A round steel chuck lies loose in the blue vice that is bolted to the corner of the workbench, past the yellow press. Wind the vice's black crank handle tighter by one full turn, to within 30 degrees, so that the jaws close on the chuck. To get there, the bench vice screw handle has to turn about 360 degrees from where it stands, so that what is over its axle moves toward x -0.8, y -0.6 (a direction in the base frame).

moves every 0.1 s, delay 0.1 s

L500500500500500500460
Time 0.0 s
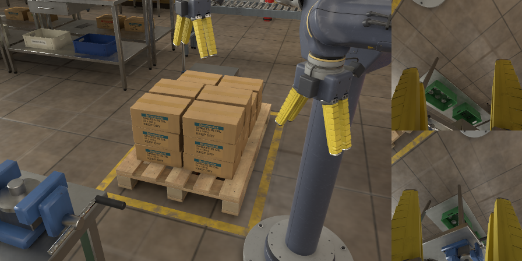C532 R498581481500600500557500418110e477515564 L559597393500600500557500418110e636536354

L493502500499502501460
L483504499496505502460
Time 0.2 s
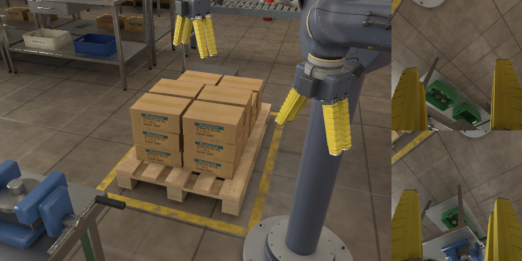C532 R498581481500600500557500418110e477515564 L559597393500600500557500418110e636536354

L471507499494509503500
L460508499492511504500
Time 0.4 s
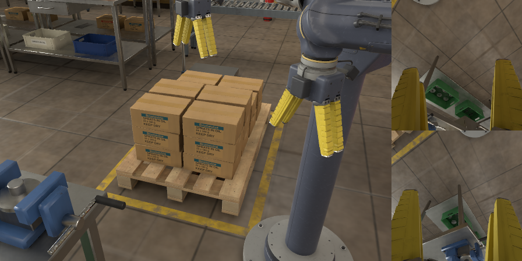C532 R498581481500600500557500418110e477515564 L554598393498600496553498415109e633536355

L455509500491513505460
L453509500491513505460
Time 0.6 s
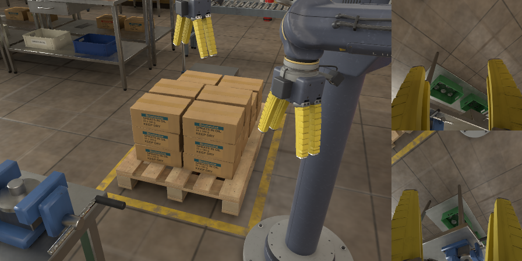C532 R498581481500600500557500418110e477515564 L545600393495599491545494411089e625535356

L453508500491513505460
L453508500491513506460
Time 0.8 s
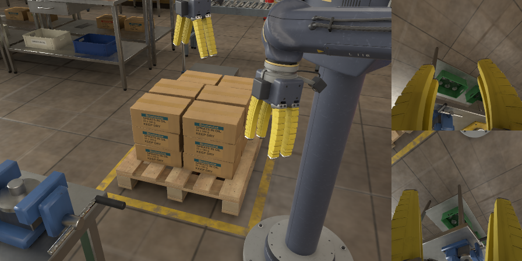C532 R498581481500600500557500418110e477515564 L534602393490598485536489407062e617535359

L453508500491513506460
L453509500491513506460
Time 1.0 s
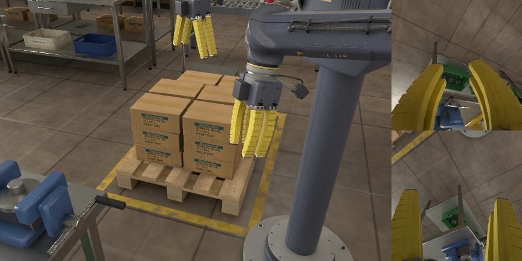C532 R498581481500600500557500418110e477515564 L524604392485597480527484405035e609535362

L453509500491513505472
L453508500491513505500e470498517
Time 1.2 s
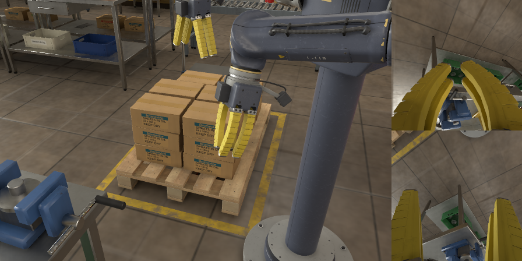C532 R498581481500600500557500418110e477515564 L513606392480595475518479404008e602535365

L453508500491513506500e471491519
L454508500491513506500e472490520
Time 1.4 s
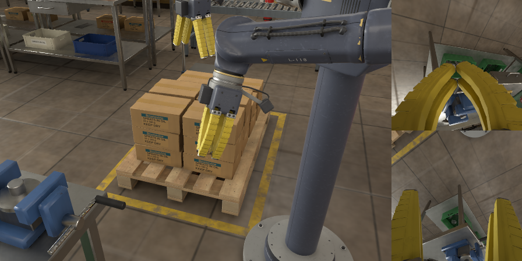C532 R498581481500600500557500418110e477515564 L503608392474592471510473404000e594535369

L455509499491513506500e473492521
L456510499491514506500e475498520
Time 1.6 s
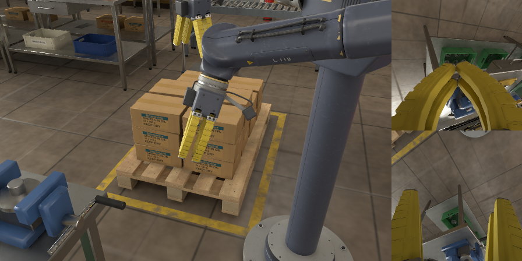C532 R498581481500600500557500418110e477515564 L493610392468589468501467406000e588533373

L458510498491514506500e477500519
L459511498491514506500e479506517
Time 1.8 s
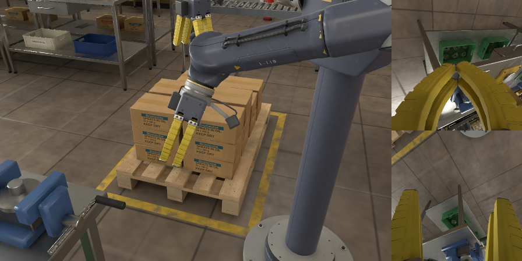C532 R498581481500600500557500418110e477515564 L483612392461586466493460408000e582532378

L461512497490514506500e481509516
L464514496490514506500e483509515
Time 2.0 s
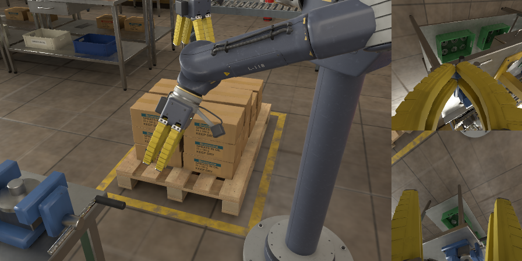C532 R498581481500600500557500418110e477515564 L474615391454581465485454413000e577533382

L471513496492513506500e488511510
L480510496494510504500
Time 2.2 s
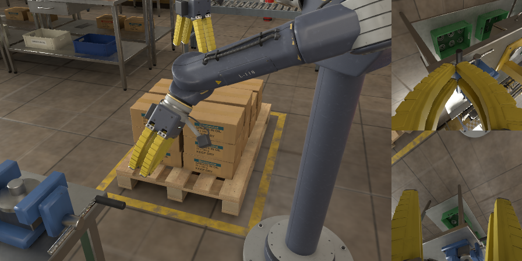C532 R498581481500600500557500418110e477515564 L467618390447577464478447418000e573535386

L489506497496506503500
hold
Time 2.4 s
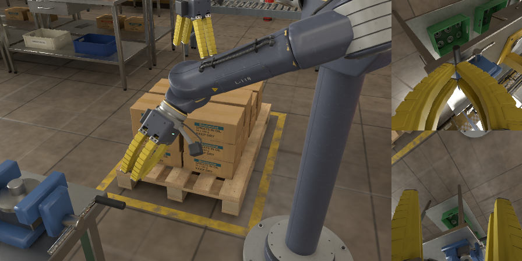C532 R498581481500600500557500418110e477515564 L463620389443574464474443422000e571538387

hold
L498501498
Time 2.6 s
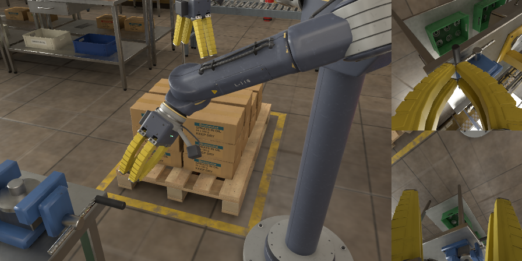C532 R498581481500600500557500418110e477515564 L463620389442574464474442423000e571539387

L489508494
L481516489500500499500
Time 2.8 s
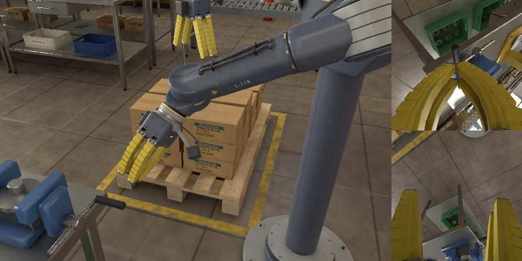C532 R498581481500600500557500418110e477515564 L462621389442573465474442423000e571539387

L479523488499499499500
L483525490e483518519
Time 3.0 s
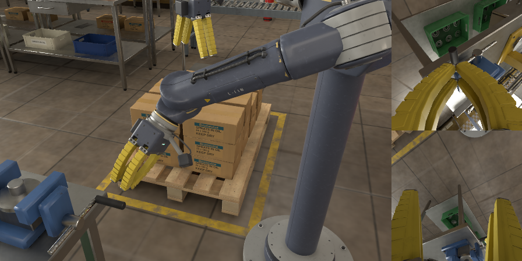C532 R498581481500600500557500418110e477515564 L457625386443574464474442423000e568543389

L491522495497500500500e487512515
L497519498495500501500e493511509
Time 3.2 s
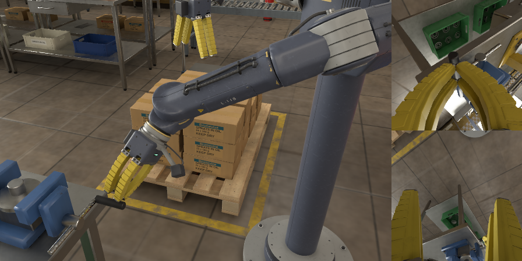C532 R498581481500600500557500418110e477515564 L454630384443574463474442423000e564547393

L498525495492500503500
L497530490490500504500
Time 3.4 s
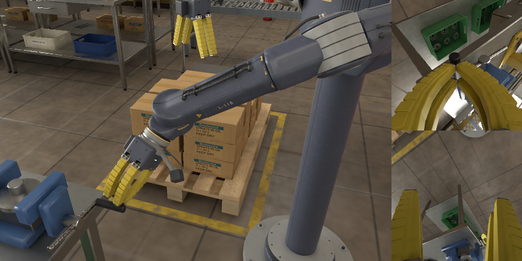C532 R498581481500600500557500418110e477515564 L453635384443571460474438426000e562550396

L495530484489500504500
L494528479489500504500
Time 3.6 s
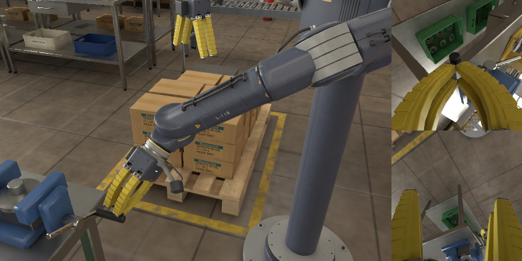C532 R498581481500600500557500418110e477515564 L452641382440566455476432431000e561555398

L492523475488500504500
L491518472488499504500
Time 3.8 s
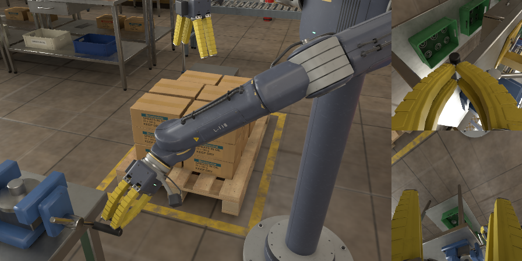C532 R498581481500600500557500418110e477515564 L451647377439561449478425437000e559562401

L490511470489499504500
L490506468489500504500
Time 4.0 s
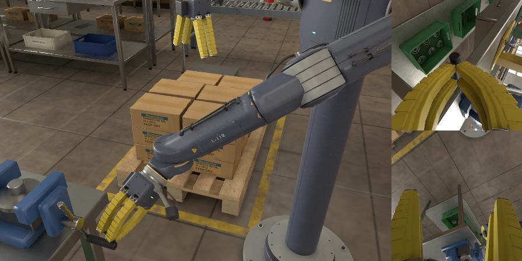C532 R498581481500600500557500418110e477515564 L449650371437554444481420444000e558569404

L491501471490500504500
L494497478492500503540
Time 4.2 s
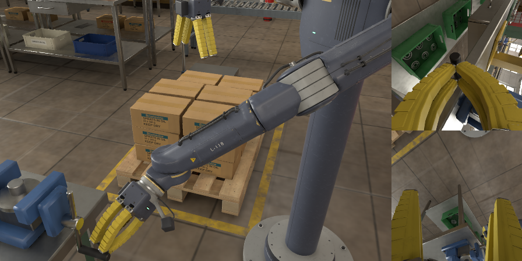C532 R498581481500600500557500418110e477515564 L446651365435548440483415450000e557576408

L504491492496499501540
L514485503501499500540
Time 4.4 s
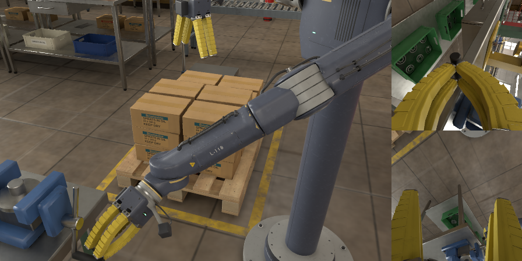C532 R498581481500600500557500418110e477515564 L445650362435544438484412455000e557580410

L515473509504500499540
L512464509505500498528
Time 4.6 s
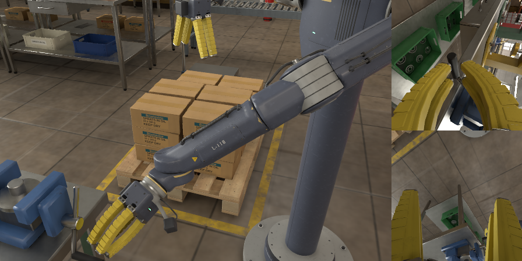C532 R498581481500600500557500418110e477515564 L449646363435545438484413453021e558573405

L503459507506499497500
L495459506506499497500
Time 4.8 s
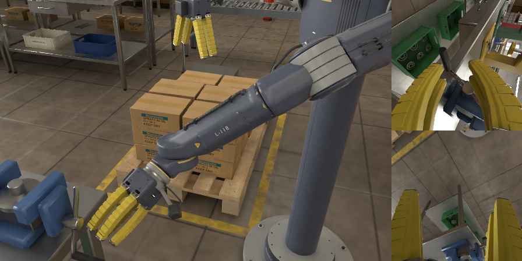C532 R498581481500600500557500418110e477515564 L451637365436548440483415450044e560562400

L483464509507499497500
L476474511507499497500
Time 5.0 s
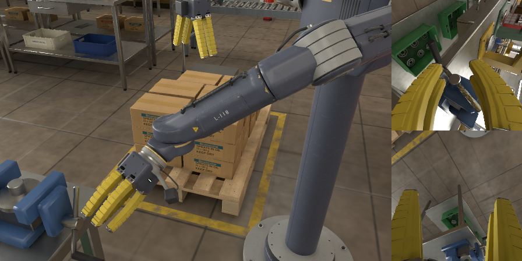C532 R498581481500600500557500418110e477515564 L449628366437552442482418446044e560554399

L477487511505500498500
L484498510503500499500
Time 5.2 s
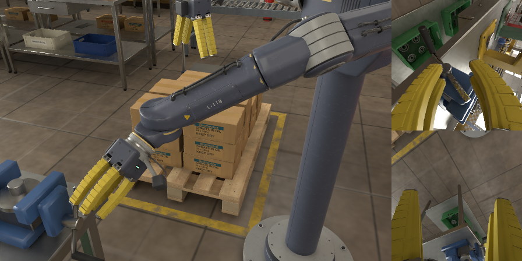C532 R498581481500600500557500418110e477515564 L443623369439556444480421442044e558552402

L494502512
L501503517
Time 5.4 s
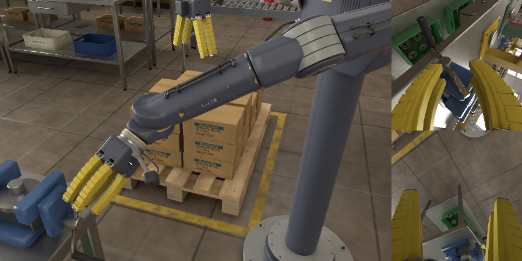C532 R498581481500600500557500418110e477515564 L441624371439558445480422440044e555554406

L507508522
L509515527
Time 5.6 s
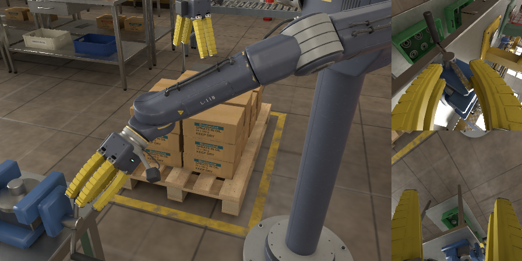C532 R498581481500600500557500418110e477515564 L441624374439557445480422441044e555553407

L508523527
L506529524
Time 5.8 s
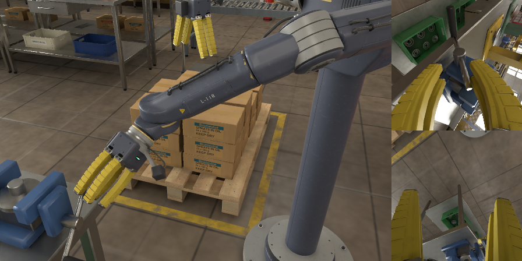C532 R498581481500600500557500418110e477515564 L443628380439557445481422441044e555552407

L505535518
L503536511
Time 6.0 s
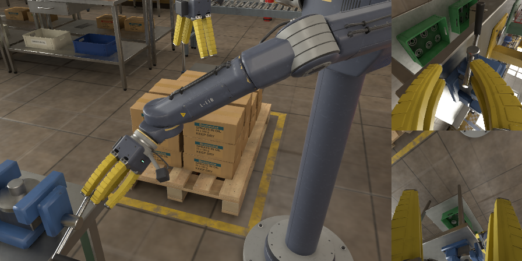C532 R498581481500600500557500418110e477515564 L444634384439557445481422441044e554554409

L502533504
L502526500
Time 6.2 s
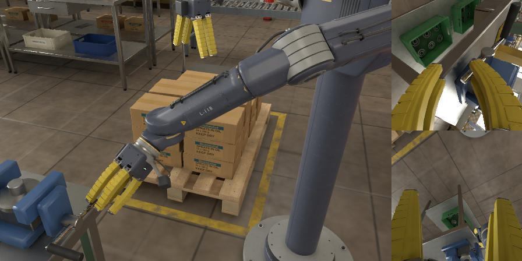C532 R498581481500600500557500418110e477515564 L445641386439557445480422441044e553559411

L512510496499501500500
L523495493499502502500
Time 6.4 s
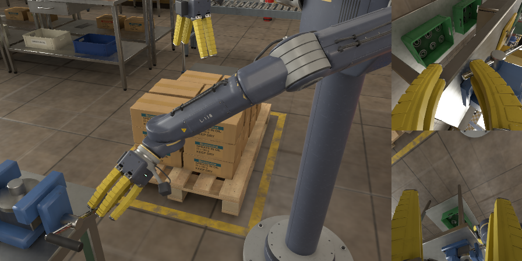C532 R498581481500600500557500418110e477515564 L445645386439557445480422441044e553564412

L524478482499504503500
L519470472499505503500
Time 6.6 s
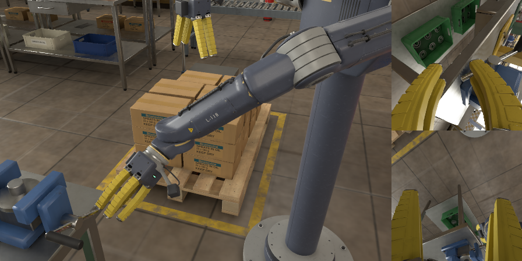C532 R498581481500600500557500418110e477515564 L451643384436555446481421442044e555560407

L508467464499504504500
L499468460499504504500
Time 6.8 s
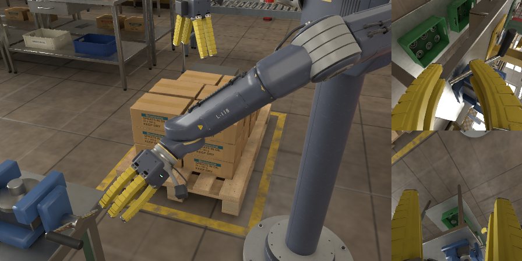C532 R498581481500600500557500418110e477515564 L454636377433553447481419444044e560553399

L493470459498504503500
L491472460498504503500
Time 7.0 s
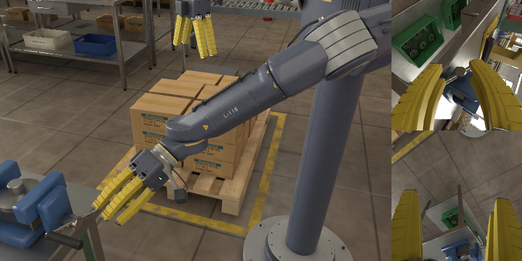C532 R498581481500600500557500418110e477515564 L453629368430550449481418445044e564549394

L492479467499503503500
L494486475499502503500
